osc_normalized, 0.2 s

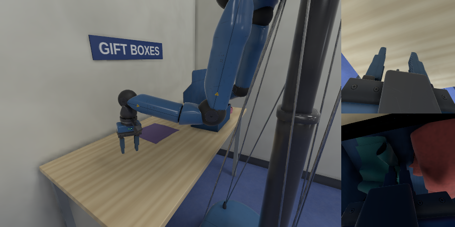R 379 -391 30, 0 31 -95, 1 -95 -31, 10. L 446 353 118, 10 3 -99, -48 -87 -7, 48. Base. Camera -65 743 471, 56 -77 -31, -82 -57 -4

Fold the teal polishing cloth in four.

[-0.002, 0.035, 0.130, -0.103, -0.021, 0.000, 0.88, 0.000, 0.000, 0.000, 0.000, 0.000, 0.000, -0.03, 0.000, 0.000, 0.000]
